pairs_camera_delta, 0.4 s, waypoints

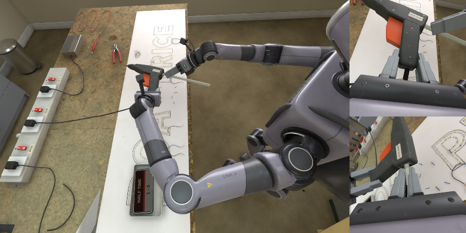R -28 -198 804, -79 32 52, 33 -50 80, 10. L -97 -110 759, 6 -42 91, 100 2 -6, 38. Camera 779, -5 -46 -89

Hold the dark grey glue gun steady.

R: position x=-2 y=-1 z=+0 rotation rx=+0.0 ry=+0.1 rz=+0.1 grip=-10 | L: position x=-1 y=+0 z=-1 rotation rx=+0.8 ry=-0.5 rz=-0.4 grip=-38
